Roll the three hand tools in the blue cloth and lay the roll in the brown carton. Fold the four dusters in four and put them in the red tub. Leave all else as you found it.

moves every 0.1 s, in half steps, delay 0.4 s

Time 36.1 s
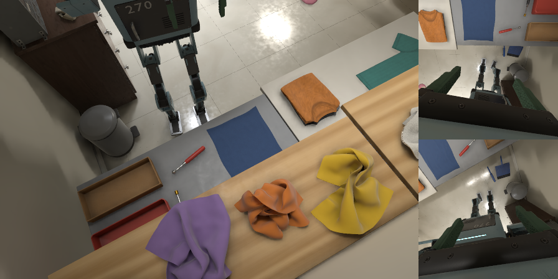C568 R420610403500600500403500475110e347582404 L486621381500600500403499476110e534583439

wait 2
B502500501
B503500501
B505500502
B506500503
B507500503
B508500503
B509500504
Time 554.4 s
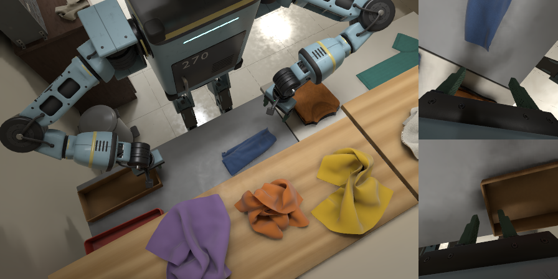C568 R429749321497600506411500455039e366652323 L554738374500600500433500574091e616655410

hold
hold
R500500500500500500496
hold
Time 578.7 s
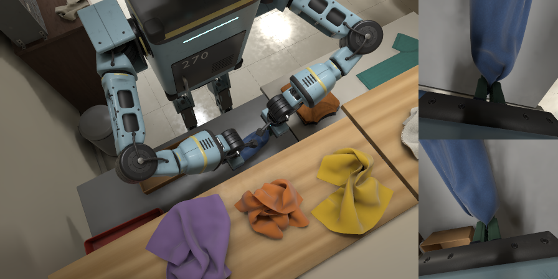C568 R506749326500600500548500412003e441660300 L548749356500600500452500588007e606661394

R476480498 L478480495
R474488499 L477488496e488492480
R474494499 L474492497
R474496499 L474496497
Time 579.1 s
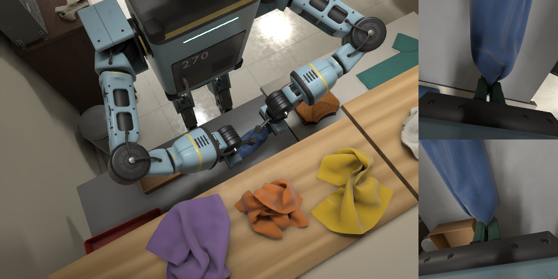C568 R503741326500600500548500412003e438655298 L545741355500600500452500588007e606658393

R472496500 L474496497502502501500
R470498498 L473498495
R470498498500502500500 L470498496
R467498499 L469498497
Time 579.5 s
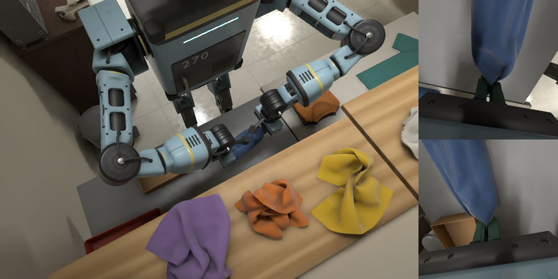C568 R497738325500600500548500412003e433652297 L540739354500600500452500588007e604656389

R464498499 L467498496
R466498500 L467498496
R466498500 L467498496
R464498499 L467498496
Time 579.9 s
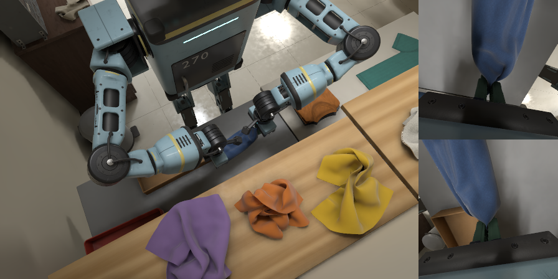C568 R491738325500600500547500412003e427651297 L534738353500600501453499588007e600657384

R463498500 L465498494
R464500499 L465498494500502500500
R464500499e468490504 L467500496
R466498500500502500500 L468500494
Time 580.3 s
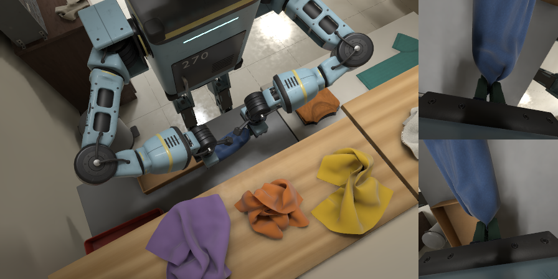C568 R483737325500600500547500412003e419651297 L527738353500600501453499588007e595659380

R467498499 L468498494
R467500499 L467498496e474500481
R467500499 L470500496e474500481
R467500499 L470500496e474502484
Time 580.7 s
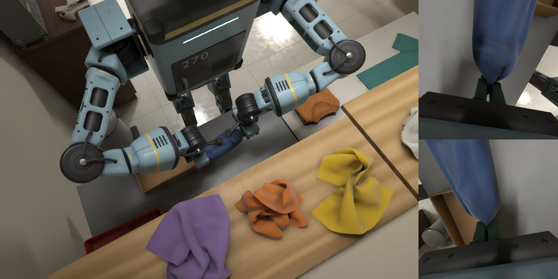C568 R476737325500600500547500412003e411649298 L520738352500600501453499588007e590661375

R467500499 L470500496499502502500
R467498499 L468498494
R466500500 L469500497
R466500500 L469500497
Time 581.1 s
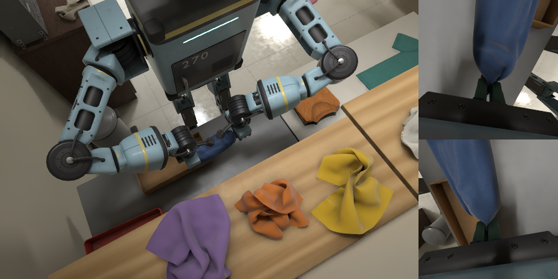C568 R468737324500600500547499411003e403648300 L512738350500600501453499588007e584661371

R467500499500502500500 L468500494
R467500499 L468500494
R467500499e458510522 L470498496
R469500500e457510524 L470500496
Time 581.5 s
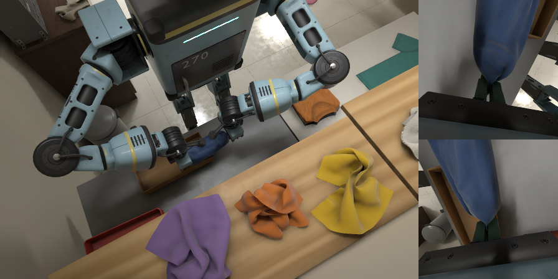C568 R460737324500600499547499412003e395648302 L505738350500600500454500589007e578663368

R467500499 L468500494
R469498497 L468498494500502500500
R467500499 L470500496
R467500499 L468500494
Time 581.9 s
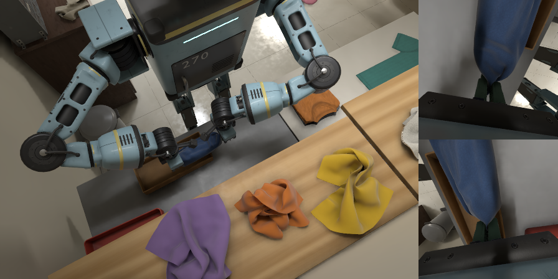C568 R453737324500600500546500411003e386648306 L498738348500600500454499589007e572664365

R469500497 L468500494
R469500497502502501500e464506530 L470500493
R467500496 L470498493
R467500496 L470500493
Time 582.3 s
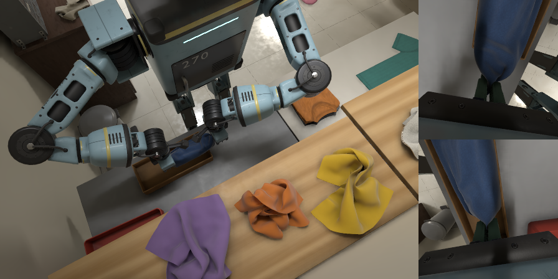C568 R447737323500600499546499411003e378648312 L492738347500600501455500589007e566665363

R468500494 L470502493
R468502494 L470502493
R468504494 L469502490500502500500
R468504494 L469504490
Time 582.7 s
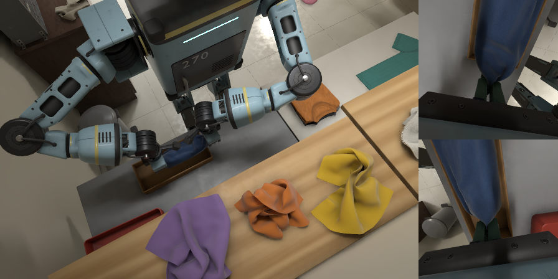C568 R438737322500600500545500411003e370648318 L485738346500600501455499589007e559666361

R470506493 L469506490e468498494
R470506493500502500500 L469506490
R471506494 L472504490
R481502497 L483502496
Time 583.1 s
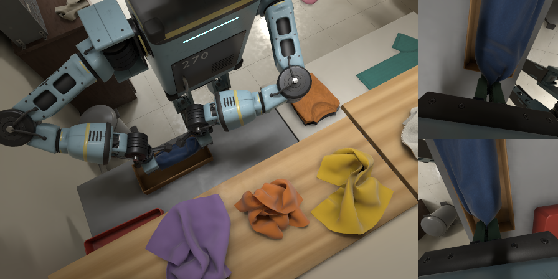C568 R431738321500600500545500411003e364647325 L478739344500600501455499590007e552667360

hold
hold
R501500498
hold
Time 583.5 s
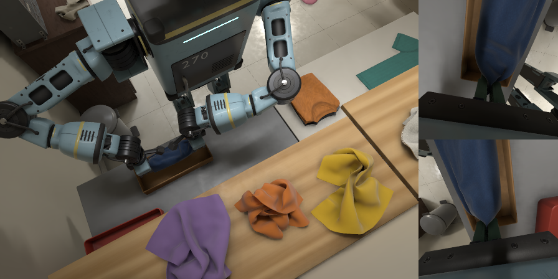C568 R425739320500600500544500410003e359647331 L472740342500600501455499589007e545668359

hold
hold
hold
hold
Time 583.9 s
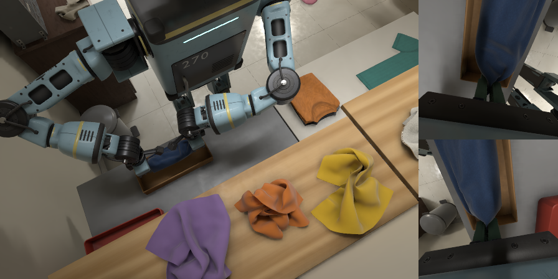C568 R425739319500600500544500410003e358646331 L471740342500600501455499589007e545668359

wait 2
R500510497 L498510496
R499518492 L499520492
R499522492 L499522492
R499522492 L499520492
R499522492 L498522493
R498522493 L498524496
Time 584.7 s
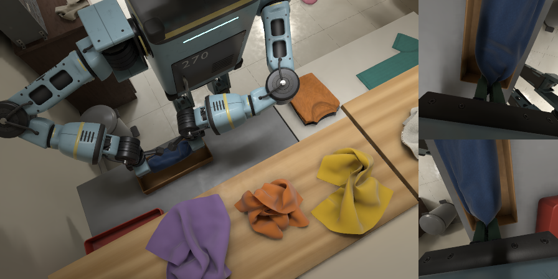C568 R425741319500600500544500410003e359647331 L471742341500600501455499590007e544668359

R500522497 L500522497
R500522497 L501522498
R500522497 L500522500
R501522498 L500522500e495520509
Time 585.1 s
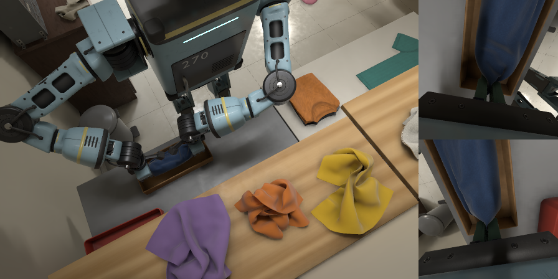C568 R425745317500600500544500410003e361648328 L471746340500600501455499590007e543671360

R500522500 L500522500e498526512
R499524502 L500524500e498526512
R498524499500498500500 L500524500e498526512
R501520498 L502522501e498524512
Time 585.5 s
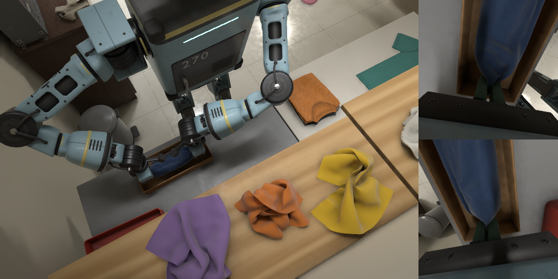C568 R425751316500600500544500410003e363649326 L471752339500600501455499589007e542674361

R500512500 L502514501e499514507
Le500504503
R500500500
L500500500
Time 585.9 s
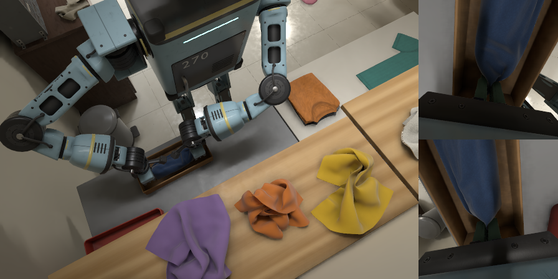C568 R424755316500600500545500411003e365651324 L471756339500600501455499590007e541679364

hold
R500500500 L500502500
R500502500 L500504500
R500504500 L500504500
R500506500 L500504500
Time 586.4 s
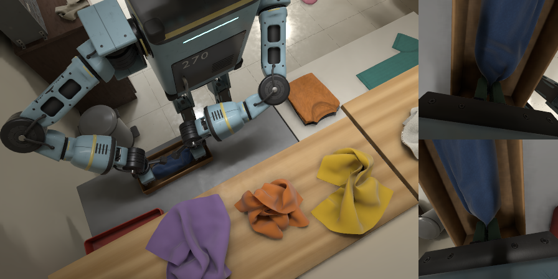C568 R424757316500600500545500411003e366652323 L471758339500600501455499589007e541681365

R498506499 L500506500
R498504499 L500506500
R500504500 L500504500
R500504500 L502504501
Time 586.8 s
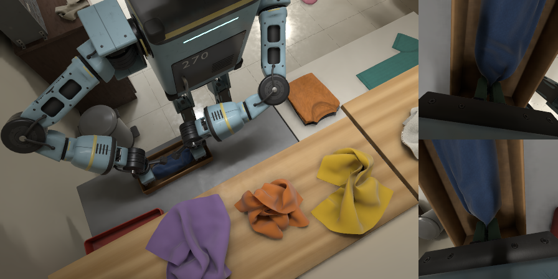C568 R424758316500600500545500411003e366652323 L471759339500600501455499589007e541682365

R500500500 L500500500
hold
hold
hold
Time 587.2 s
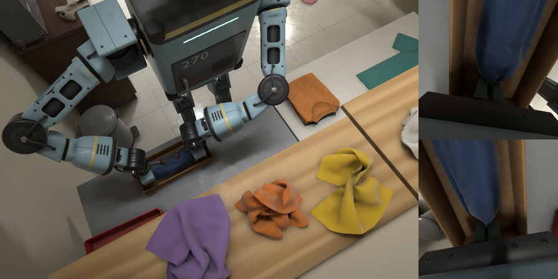C568 R424759316500600500545500411003e367653322 L471759339500600500455500589007e540682365

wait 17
R500500500500500500520 L500500500500500500519
hold
Re495504506 L502498501
hold
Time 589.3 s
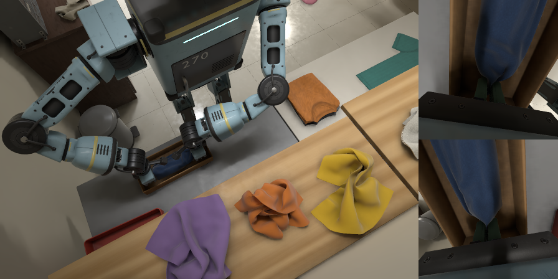C568 R424759316500600500545500411003e367653322 L471759339500600501455499589007e540682365

L500498500498498499500
L500498500
hold
hold
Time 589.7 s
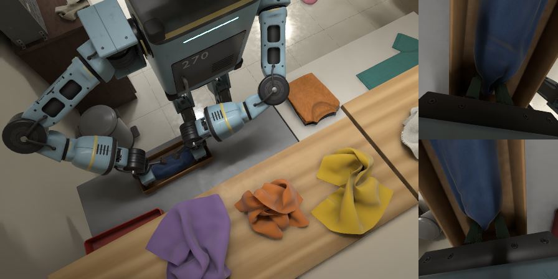C568 R424759316500600500545500411023e366653323 L472759339500600500455500589026e541682365

hold
R485498493 L515498507
R473494485 L525494513
R479488488 L522488511
R488482495 L512482505
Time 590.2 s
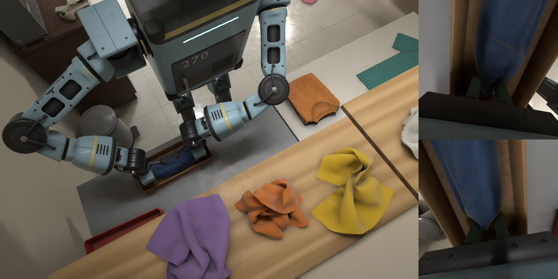C568 R424759316500600500545500411023e366653323 L472759339501600500455500589026e541682365

R493474496 L506474502
R494466498 L503466503
R497466500 L502466501
R500466500 L502468501
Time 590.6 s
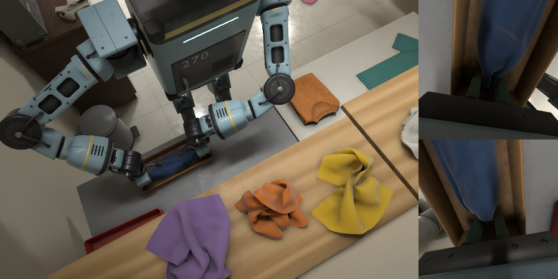C568 R421758314500600500545500411023e363651326 L475758341500600500455500589026e545681365

R500468500 L502468501
R500468500 L503468500
R500468500 L500468500
R500470500 L500468500
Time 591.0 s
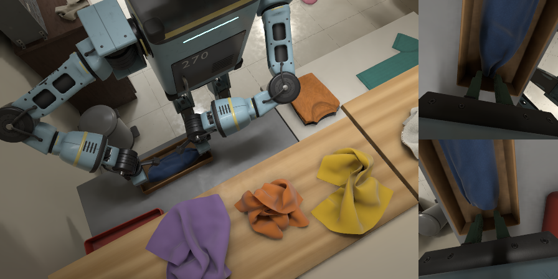C568 R419751314500600500545500411023e360649330 L476751342501600500455500589026e548678364

R502482501 L502482501
hold
L500500500
hold
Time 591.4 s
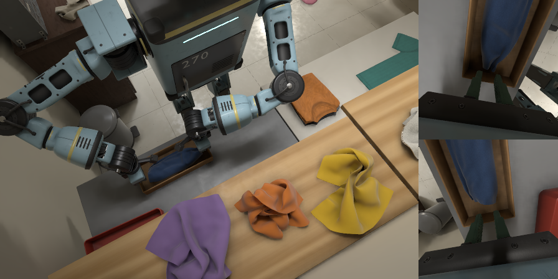C568 R419743314500600500545500411023e357647333 L477743342500600500454500589026e550675363

R501500498500500500506 L504498501500498500500
R508496491 L528492508500490500500
R516492484 L555486515500482500500e559490508
R518490484 L567484520500478500500e571488512
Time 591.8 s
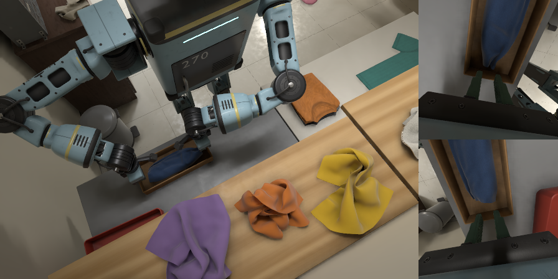C568 R419741314500600500545500411023e356646334 L477741342501600500455500589026e550674362

R518490484 L567486523500478500500e570492517
R517492486 L566486521500478500500
R515496489 L564488523500478500500
R513498490 L566490524500478500500
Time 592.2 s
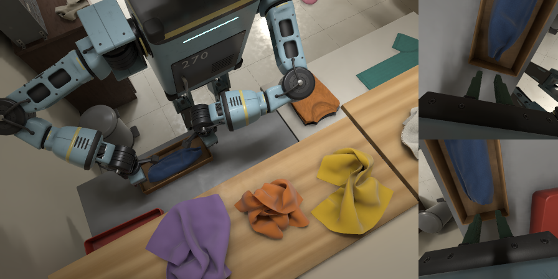C568 R421740312500600500545500411029e357646333 L483739344501600500448501586026e557673363

R515500492 L566490524503478500500
R514500493 L566490524503476500500
R514500493 L566492524500476500500
R512500495 L565492526500478500500
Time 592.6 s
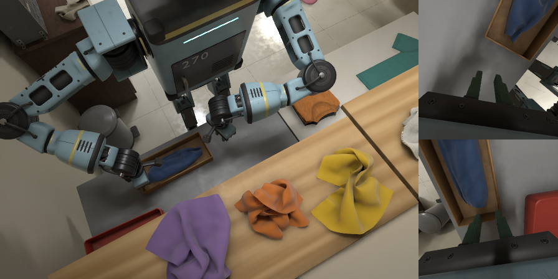C568 R425738309500600500545500411029e360647329 L498736349500600499434501575026e572672368

R512502495 L566492527501478498500
R512502495 L568492525501478498500e557484548
R512502495 L565494526500478500500e556482552
R509502495 L566494527500478500500
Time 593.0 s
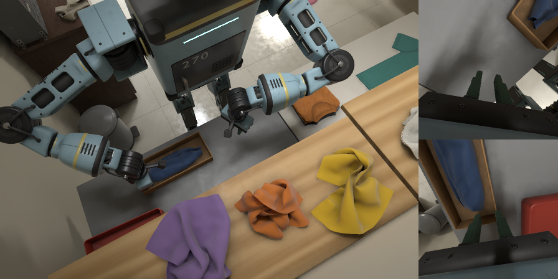C568 R428738307500600500545500411029e362648326 L512734354500600500422500563026e586671376

R510502498 L566494527500478500500
R510502498 L566494527500476500500
R508502499 L565496528501478498500
R507504501 L565498528501478498500
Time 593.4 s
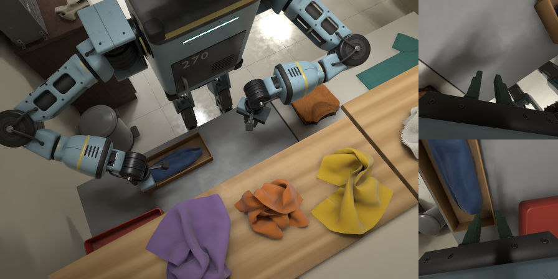C568 R431739306500600500545500411029e364648324 L529732360500600500412500547026e599668387

R507504501 L561498527500478500500
R504502501 L537500518
L512500505500496500500
L500500500
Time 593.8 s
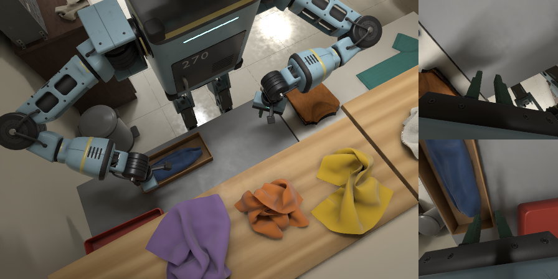C568 R433739306500600500545500411029e366649322 L544731367500600500405500531026e609665402

hold
R502502501
R512510505
R519518508
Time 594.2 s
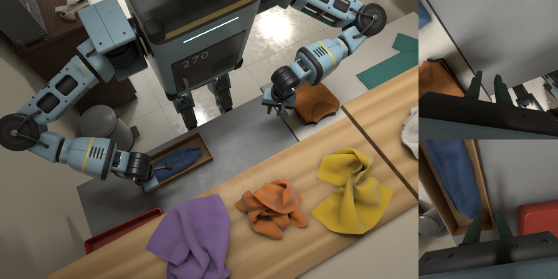C568 R434740306500600500545500411029e367649322 L550731369500600499403500522026e614664412

R518522507
R515526507
R513526506e520508483
R512528505
